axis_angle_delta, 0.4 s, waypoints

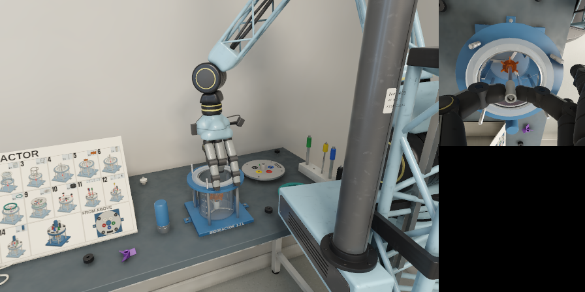R 359 365 165, -4 -1 -100, -98 -17 4, 9, tips 0 -19 157, 30 95 177, 0 13 159, -30 94 176. Base. Camera -378 473 535, 92 -15 -37, -18 -98 -4

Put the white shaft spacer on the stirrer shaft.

position: -0.1 0.0 -1.9; rotation: 0.73 -0.67 0.12 0.1; gripper: 0.0; thumb: 0.0 0.4 -0.2; index: 0.0 0.0 0.0; middle: 0.0 -0.7 -0.3; ring: 0.0 0.0 0.0
